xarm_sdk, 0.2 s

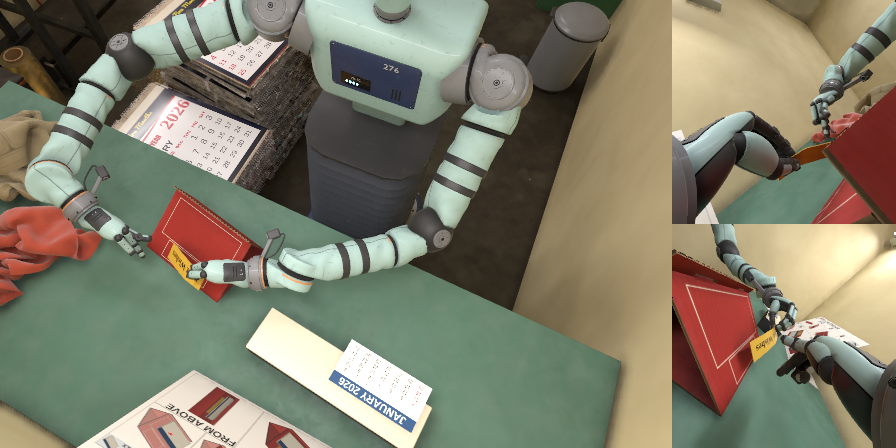R 586 -312 65, 12 40 -91, 25 87 42, 0, tips 41 74 76, 12 54 108, 5 37 63. L 585 -172 83, 21 -75 -63, -50 47 -73, 0, tips 12 -27 105, 17 -38 100, 5 -36 98. Base. Camera 749 175 904, -41 -15 -90, -40 92 2
right.set_servo_cartesian([586.2, -312.3, 65.1, 155.1, 0.0, 164.1])
right.set_gripper_position(0)
right.move_thumb(41.2, 74.1, 75.7)
right.move_index(12.0, 54.5, 107.6)
right.move_middle(5.3, 36.7, 62.7)
left.set_servo_cartesian([585.2, -171.7, 82.7, -130.7, -16.1, -150.8])
left.set_gripper_position(0)
left.move_thumb(12.4, -27.3, 104.8)
left.move_index(16.7, -37.7, 99.7)
left.move_middle(4.8, -36.5, 97.9)
base.move(0.0, 0.0, 0.0)

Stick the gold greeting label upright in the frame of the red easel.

right.set_servo_cartesian([586.1, -312.3, 65.2, 155.1, 0.0, 164.1])
right.move_thumb(27.2, 38.1, 66.7)
right.move_index(7.0, 48.5, 105.6)
right.move_middle(5.3, 36.6, 62.9)
left.set_servo_cartesian([585.8, -187.2, 76.3, -130.7, -16.6, -151.0])
left.move_thumb(12.4, -31.7, 103.7)
left.move_index(16.7, -37.1, 99.4)
left.move_middle(4.5, -34.7, 97.0)
